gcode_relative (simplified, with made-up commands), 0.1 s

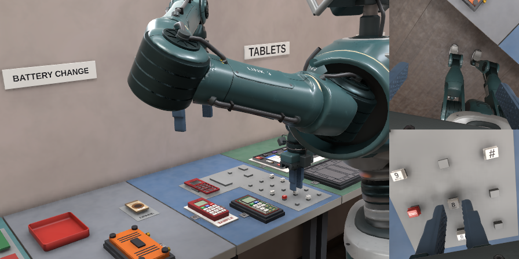R 252 -358 857, 0 0 -100, -44 -90 -1, 21. L 327 202 1211, -1 -1 -100, 0 -100 1, 110. Base. Camera -45 920 1401, 45 -86 -26, -89 -45 -4

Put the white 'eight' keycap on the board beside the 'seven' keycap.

G4 P0
